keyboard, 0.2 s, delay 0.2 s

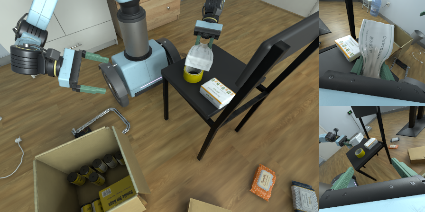R -204 374 402, 89 44 13, 3 23 -97, 110. L 165 450 610, -29 56 -78, -95 -6 31, 42. Camera 1059, -4 81 58, 100 5 0

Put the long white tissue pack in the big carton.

R> d25 r2 w15 k3 q7 l1 L> a23 r4 s10 k2 e8 j1 x2
